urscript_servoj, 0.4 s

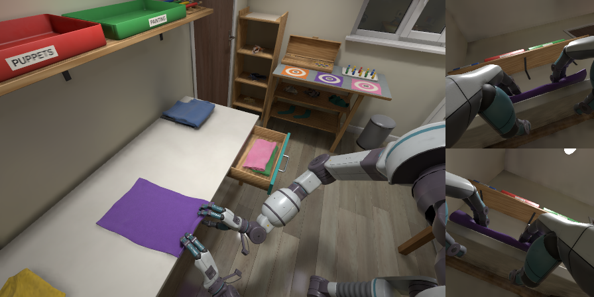R joints 48 36 -76 91 -97 -69 135, 676 -59 782, 95 23 -20, 20 -1 98, 57, tips 21 19 153, 30 97 155, 5 97 154. L joints 31 31 -49 91 -123 -48 153, 676 67 783, 91 -37 -20, -21 -1 -98, 54, tips 22 -21 153, 30 -95 155, 6 -96 155. Torso joints 479. Base. Camera 434 352 1649, 28 -68 -68, -91 -41 4
servoj([0.8326, 0.6225, -1.3338, 1.5914, -1.6944, -1.2049, 2.3610]) # right
rq_move(132) # right
set_thumb([0.021, 0.019, 0.153]) # right
set_index([0.030, 0.097, 0.155]) # right
set_middle([0.005, 0.097, 0.154]) # right
servoj([0.5454, 0.5470, -0.8578, 1.5845, -2.1400, -0.8426, 2.6783]) # left
rq_move(139) # left
set_thumb([0.022, -0.021, 0.153]) # left
set_index([0.030, -0.095, 0.155]) # left
set_middle([0.006, -0.096, 0.155]) # left
set_torso([0.479])
set_base([0.000, 0.000, 0.0000])

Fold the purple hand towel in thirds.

servoj([0.8052, 0.6410, -1.3363, 1.6368, -1.7022, -1.2188, 2.3332]) # right
rq_move(135) # right
set_thumb([0.021, 0.020, 0.153]) # right
set_index([0.030, 0.096, 0.155]) # right
set_middle([0.005, 0.096, 0.154]) # right
servoj([0.4999, 0.5593, -0.8428, 1.6299, -2.1507, -0.8436, 2.6620]) # left
rq_move(133) # left
set_thumb([0.022, -0.019, 0.153]) # left
set_index([0.030, -0.097, 0.155]) # left
set_base([0.000, 0.000, 0.0001])
